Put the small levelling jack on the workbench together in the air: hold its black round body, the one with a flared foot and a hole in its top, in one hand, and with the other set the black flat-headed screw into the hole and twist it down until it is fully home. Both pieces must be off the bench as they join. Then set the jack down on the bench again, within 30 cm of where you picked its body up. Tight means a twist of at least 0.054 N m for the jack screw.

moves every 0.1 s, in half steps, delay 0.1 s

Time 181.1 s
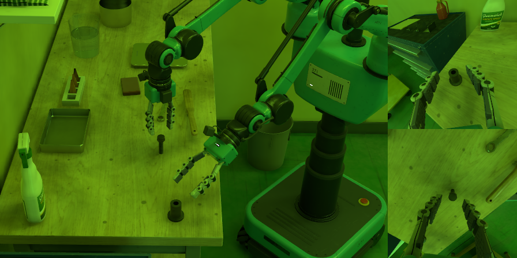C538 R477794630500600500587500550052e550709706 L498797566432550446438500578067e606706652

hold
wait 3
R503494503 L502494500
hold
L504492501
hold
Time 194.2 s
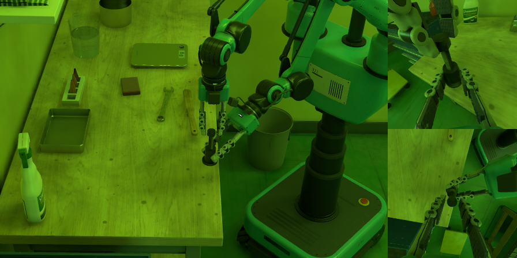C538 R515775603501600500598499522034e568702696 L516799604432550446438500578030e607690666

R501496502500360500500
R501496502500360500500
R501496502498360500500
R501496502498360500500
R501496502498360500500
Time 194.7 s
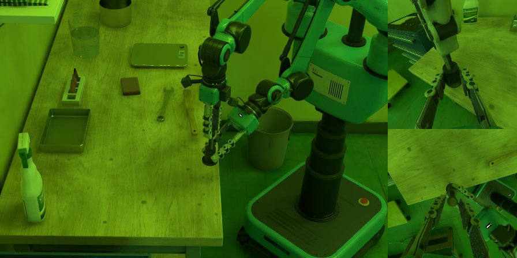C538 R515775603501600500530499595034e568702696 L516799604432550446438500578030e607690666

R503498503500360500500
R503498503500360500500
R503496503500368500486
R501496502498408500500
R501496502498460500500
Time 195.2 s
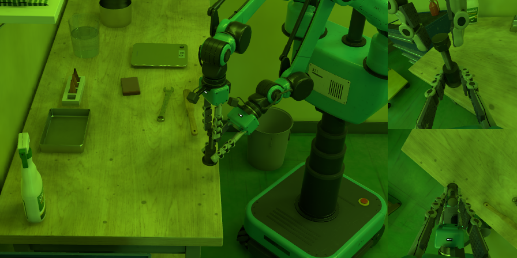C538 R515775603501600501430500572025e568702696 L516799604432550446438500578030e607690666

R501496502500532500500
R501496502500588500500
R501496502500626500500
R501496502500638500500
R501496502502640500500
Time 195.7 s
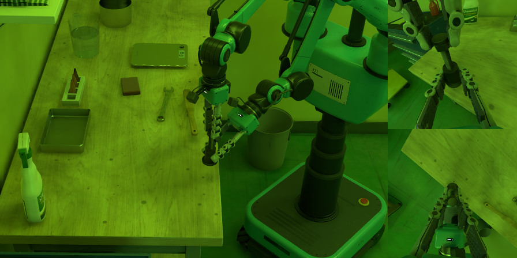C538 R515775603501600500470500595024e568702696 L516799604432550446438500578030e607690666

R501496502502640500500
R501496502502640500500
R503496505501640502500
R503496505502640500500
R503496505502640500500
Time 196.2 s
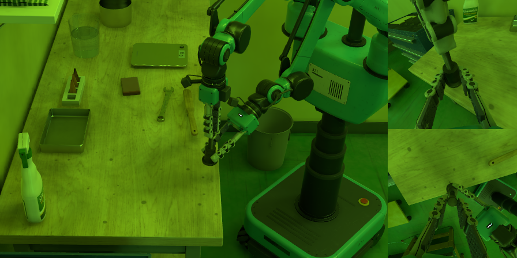C538 R515775603500600500567500574024e568701696 L516799604432550446438500578030e607690666

R501496502502640500500
R501498502502640500500
R501498502500640500500
R503496503500640500500
R503496505500640500500
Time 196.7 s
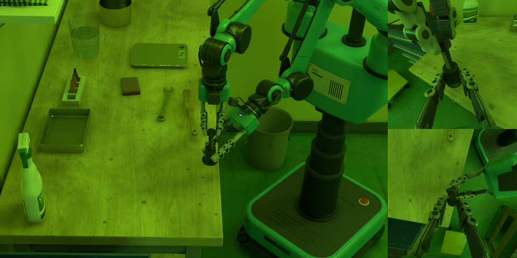C538 R515775603500600500598500480024e568702696 L516799604432550446438500578030e607690666

R503496503500640500500
R501496502500640500500
R501496502500640500500
R501496502500640500500
R503496503502640500500
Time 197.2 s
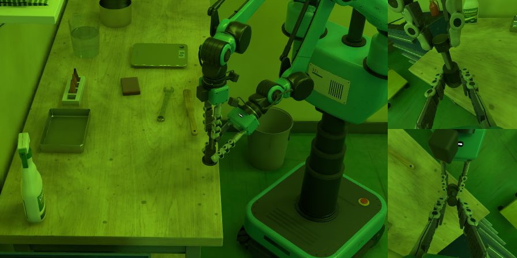C538 R515775603500600500532500405024e568701696 L516799604432550446438499578030e607690666

R503496503502640500500
R503496503502640500500
R501496502500640500500
R501496502500640500500
R501496502500640500500
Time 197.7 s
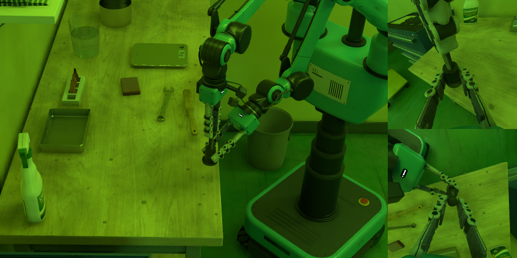C538 R515775603500600500427500432024e568702696 L516799604432550446438499578030e607690666

R503496503500640500500
R503496503500640500500
R503496503500634500500
R501496502500594500500
R501496502500550500500
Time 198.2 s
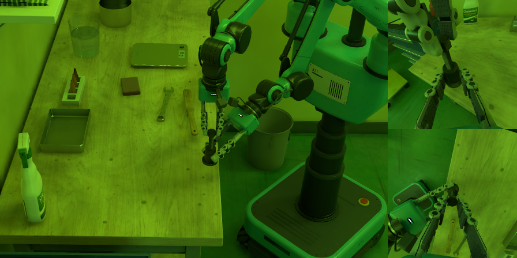C538 R515775603501600500401500517024e568702696 L516799604432550446438499578030e607690666

hold
hold
hold
R502496500500500500510
R502494500500492500500
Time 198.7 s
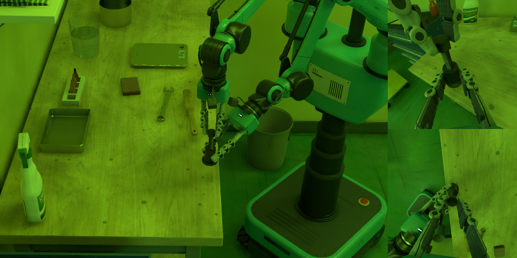C538 R515776603501600500404501529024e568702696 L516799604432550446438500578030e607690666

R502494500500452500500
R501496502500408500500
R501496502500374500500
R501496502498364500500
R501496502498360500500
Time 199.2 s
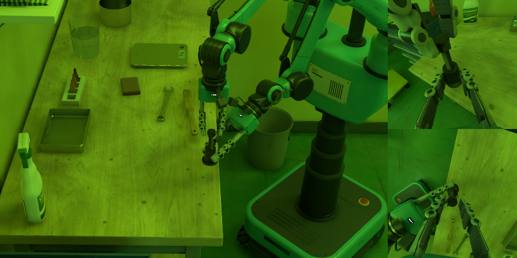C538 R515775603501600501403501477034e568702696 L516799604432550446438500578030e607690666

R501498502498360500500
R501498502500360500500
R501496502500360500500
R503496503500360500500
R503496503500360500500
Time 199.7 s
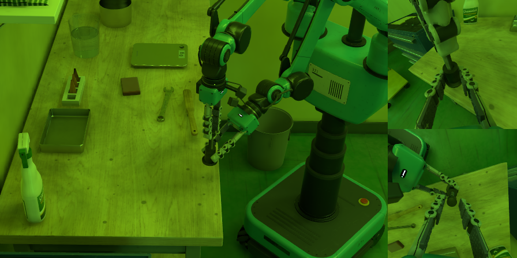C538 R515775603501600500481501402034e568702696 L516799604432550446438500578030e607690666

R503496503498360500500
R501496502498360500500
R501496502500360500500
R501496504500360500500
R501496502500360500500
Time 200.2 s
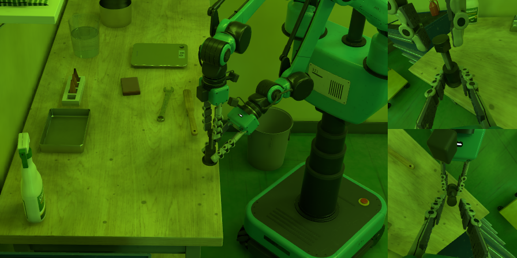C538 R515775603500600500575500434034e568702696 L516799604432550446438500578030e607690666

R501496502500360500500
R501496502500360500500
R501496502500360500500
R503496503498360500500
R501496502498360500500
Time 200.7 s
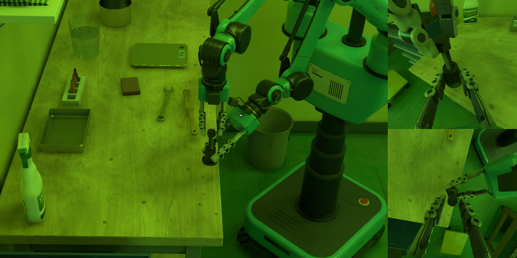C538 R515775603500600501598499521034e568702696 L516799604432550446438500578030e607690666

R501496502498360500500
R501496502500360500500
R501496502500360500500
R503498503500360500500
R503496503498360500500
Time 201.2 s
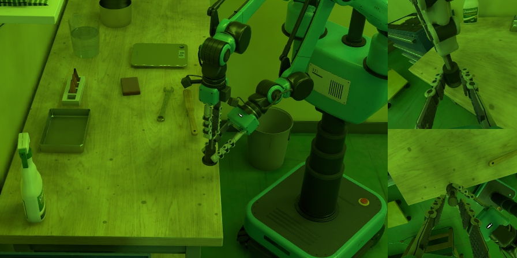C538 R515775603501600501531499595034e568702696 L516799604432550446438500578030e607690666

R503496503498360500500
R501496502498360500500
R501496504500368500485
R501496502500406500500
R501496502500458500500
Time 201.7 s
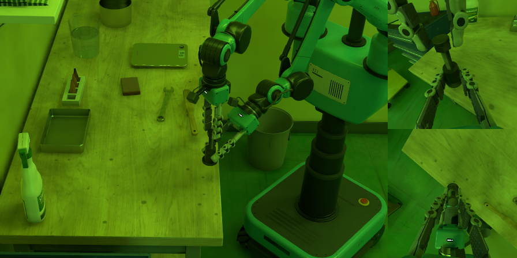C538 R515775603501600500435500576034e568702696 L516799604432550446438500578030e607690666

R501496502500532500500
R501498502500590500500
R501498502500626500500
R501498502500638500500
R501496502500640500500
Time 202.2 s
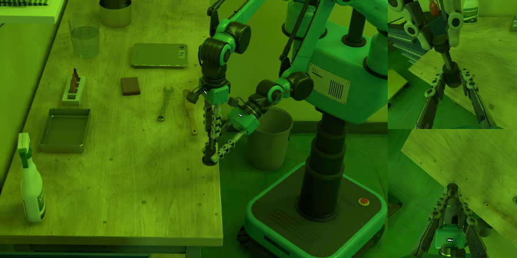C538 R515775603501600500480500598023e568702696 L516799604432550446438499578030e607690666

R503496503502640500500
R503496503502640500500
R503496503502640500500
R501496502502640500500
R501496502502640500500
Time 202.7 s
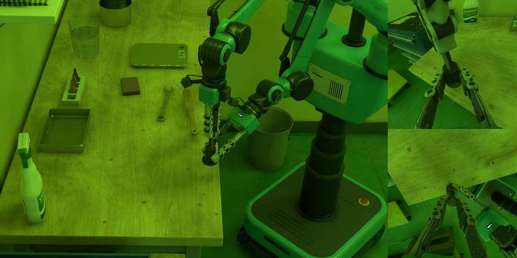C538 R515775603501600500567500574023e568702696 L516799604432550446438499578030e607690666

R501496502502640500500
R503498503500640500500
R503498503500640500500
R503496503500640500500
R501496502500640500500
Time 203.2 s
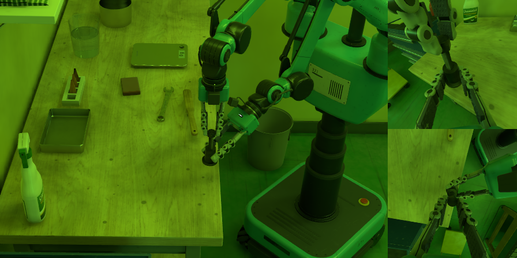C538 R515776603501600500598500479023e568702696 L516799604432550446438500578030e607690666

R501496502500640500500
R501496502502640500500
R501496502502640500500
R501496502502640500500
R501498502500640502500
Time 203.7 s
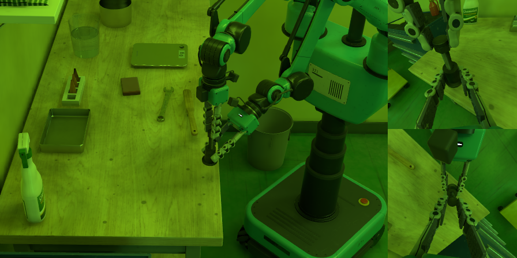C538 R515775603501600501532500405023e568702696 L516799604432550446438499578030e607690666

R501496502500640502500
R501496502500640500500
R501496502500640500500
R501496502500640500500
R501496502502640500500
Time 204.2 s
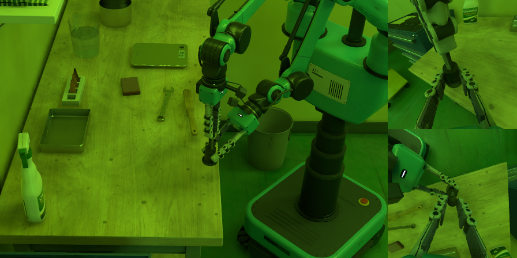C538 R515776603501600500434500425023e568702696 L516799604432550446438500578030e607690666

R503496503502640500500
R503496503502640500500
R503496503500634500500
R501496502500594500500
R501496502500550500500
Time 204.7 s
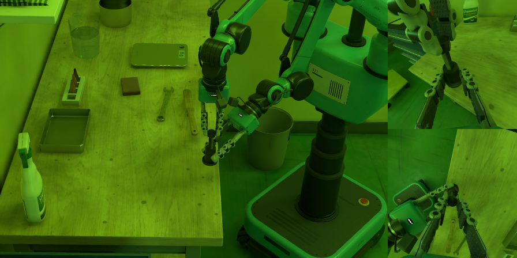C538 R515776603501600500403500523023e568702696 L516799604432550446438500578030e607690666

hold
hold
hold
R503496503500500500511
R503498503500492500500
R501498502500452500500
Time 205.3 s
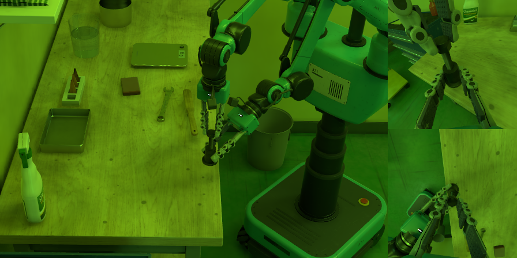C538 R515776603501600501404500529023e568702696 L516799604432550446438500578030e607690666

R501498502498408500500
R501496502498374500500
R501496502498364500500
R501496502500360500500
R501496502500360500500
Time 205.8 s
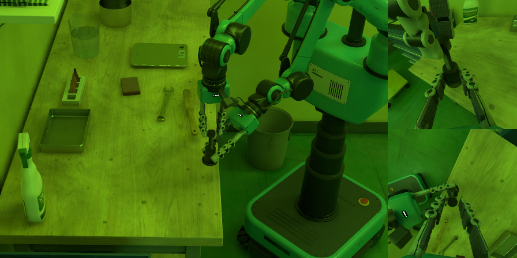C538 R515776603501600500414501449034e568702696 L516799604432550446438500578030e607690666

R501496502500360500500
R501496502500360500500
R503496503498360500500
R503496503498360500500
R503496503500360500500
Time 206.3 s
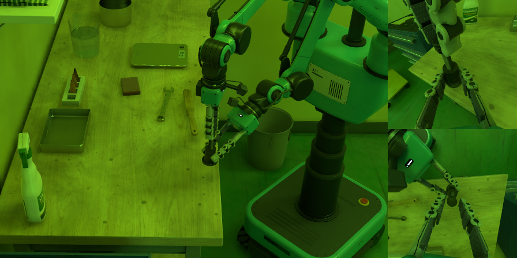C538 R515776603501600500491500400034e568702696 L516799604432550446438500578030e607690666

R501496504500360500500
R501496502500360500500
R501496502500360500500
R501496502500360500500
R501496502500360500500
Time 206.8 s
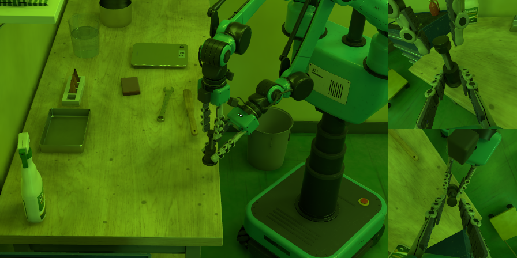C538 R515776603500600500581500442034e568702696 L516799604432550446438500578030e607690666

R501496502500360500500
R501496502498360500500
R501496502498360500500
R501496502498360500500
R501496502500360500500
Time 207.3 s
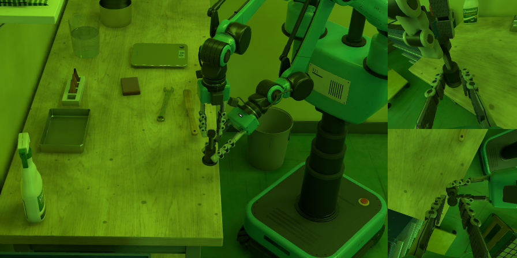C538 R515776603501600500586499550034e568702696 L516799604432550446438500578030e607690666

R501496502500360500500
R503496503500360500500
R503498503500360500500
R503498503498360500500
R501496502498360500500
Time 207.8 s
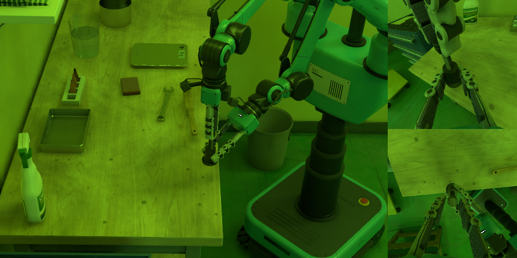C538 R515776603501600501500499600034e568702696 L516799604432550446438500578030e607690666

R501496502498360500500
R501496504500366500486
R501496504500406500500
R501496502500458500500
R501496502500532500500
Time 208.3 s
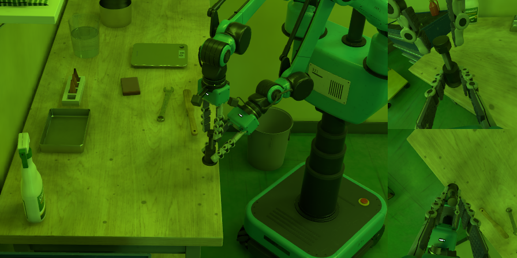C538 R515776603501600501428500569025e568702696 L516799604432550446438500578030e607690666

R501496502500588500500
R501496502500626500500
R501496502500638500500
R501496502502640500500
R501496502502640500500
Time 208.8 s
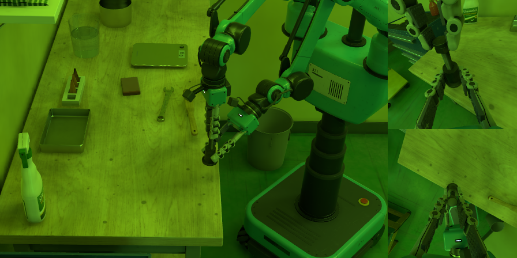C538 R515776603501600500500500600024e568702696 L516799604432550446438500578030e607690666

R501496502502640500500
R503496503502640500500
R503496503502640500500
R503496503502640500500
R501496502502640500500
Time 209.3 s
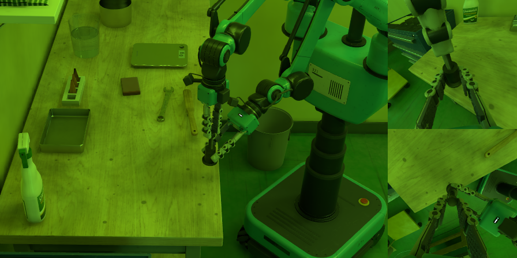C538 R515776603501600500581500559024e568702696 L516799604432550446438500578030e607690666

R501496502502640500500
R501496502500640500500
R503496503500640500500
R503496503500640500500
R503496503500640500500
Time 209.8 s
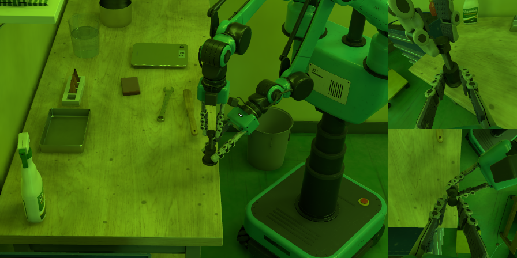C538 R515776603500600500592500460024e568702696 L516799604432550446438500578030e607690666

R503496503500640500500
R501496502500640500500
R501496502500640500500
R501496502500640500500
R503496503500642500500
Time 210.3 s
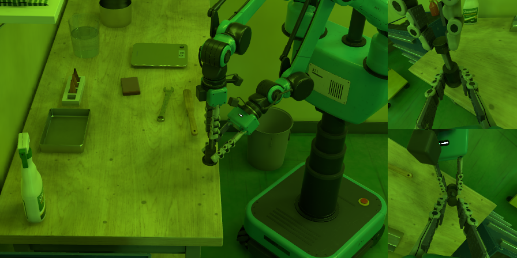C538 R515776603500600500502500400024e568702696 L516799604432550446438499578030e607690666

R503496503500642500500
R503496503500640500500
R503496503500640500500
R501496502500640500500
R501496502500640498500
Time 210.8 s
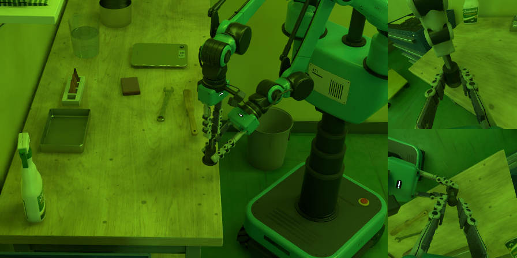C538 R515776603500600500420500440024e568702696 L516799604432550446438499578030e607690666

R501496502500640498500
R503496503500632498500
R503496503500594500500
R503496503500550500500
hold
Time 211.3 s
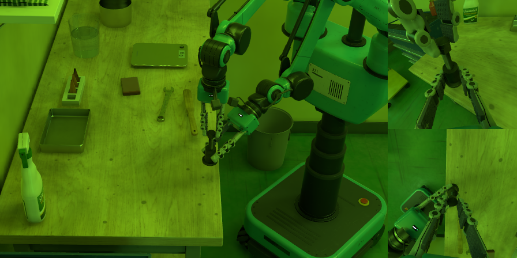C538 R515776603500600500403500526024e568702696 L516799604432550446438500578030e607690666

hold
hold
R501496502500498500510
R501496502500490500500
R501496502500452500500
R501496502500410498500
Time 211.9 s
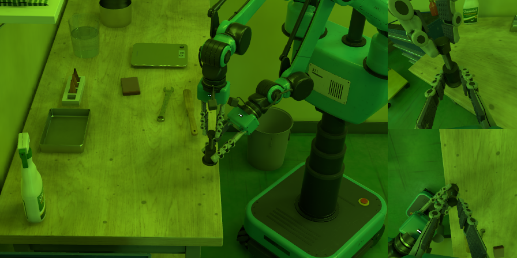C538 R515776603500600500403500526032e568702696 L516799604432550446438500578030e607690666

R501496502499376498500
R501496502499364498500
R501496502498360500500
R501496502500360500500
R501496502500360500500
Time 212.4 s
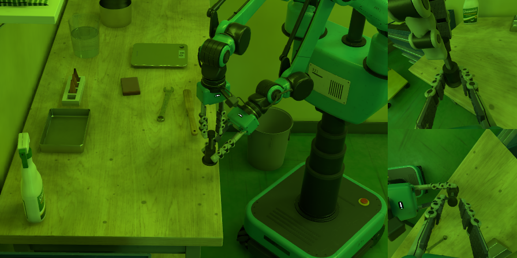C538 R515776603501600500420501440034e568702696 L516799604432550446438500578030e607690666

R501496502500360500500
R501496502498360500500
R503496503498360500500
R503496503498360500500
R501496502500360500500
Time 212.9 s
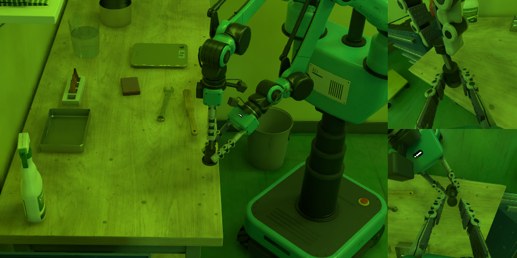C538 R515776603501600500512500401034e568702696 L516799604432550446438500578030e607690666

R501496502500360500500
R501496502500360500500
R503496503498360500500
R501496502498360500500
R501496504500360500500
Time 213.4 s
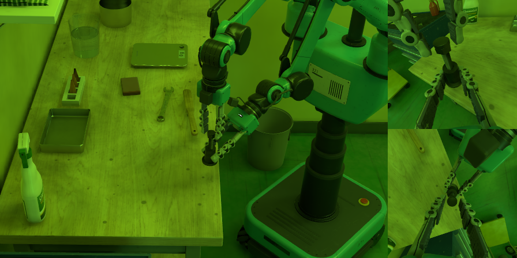C538 R515776603501600500595499470034e568702696 L516799604432550446438500578030e607690666

R501496504500360500500
R501496502500360500500
R501496502498360500500
R501496502498360500500
R501498502498360500500
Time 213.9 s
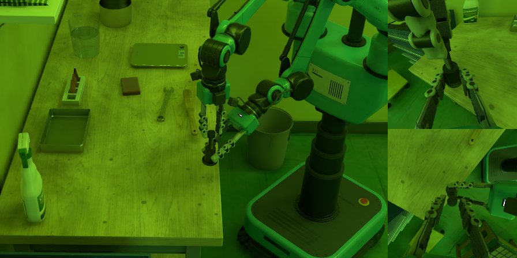C538 R515776603501600500581499559034e568702696 L516799604432550446438500578030e607690666

R503496503500360500500
R503496503500360500500
R503496503500358500500
R501496502498360500500
R501496502498360500500
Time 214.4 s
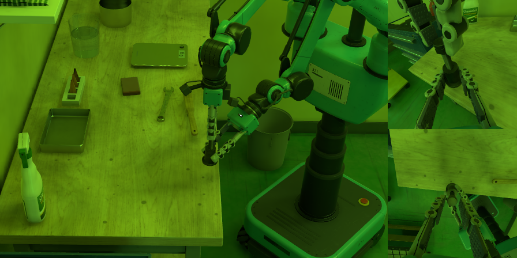C538 R515776603501600501489499599034e568702696 L516799604432550446438500578030e607690666

R501496502498368500485
R501496502500406500500
R501496502500458500500
R501496502500532500500
R501498502500588500500
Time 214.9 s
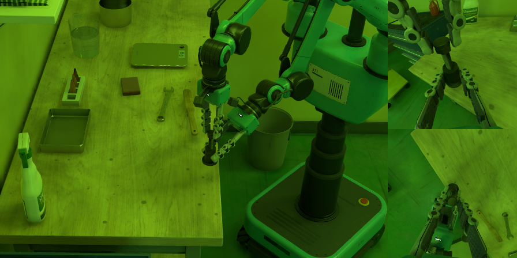C538 R515776603501600501427500569023e568703696 L516799604432550446438500578030e607690666

R501498502500626500500
R501498502500638500500
R501496502500640500500
R503496503502640500500
R503496503502640500500
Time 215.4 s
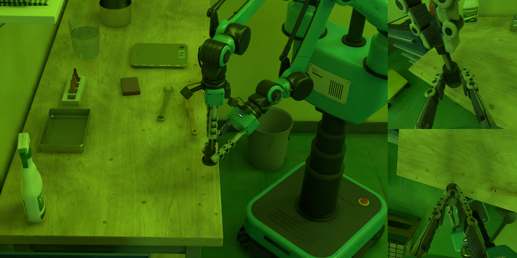C538 R515776603501600500521500598023e568702696 L516799604432550446438500578030e607690666

R503496503502640500500
R501496502502640500500
R501498502502640500500
R501498502502640500500
R503498503502640500500
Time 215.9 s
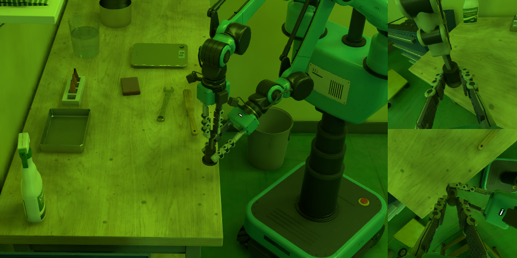C538 R515776603501600500595499532023e568702696 L516799604432550446438500578030e607690666

R503496503500640500500
R503496503500640500500
R503496503500640500500
R501498502500640500500
R501498502500640500500
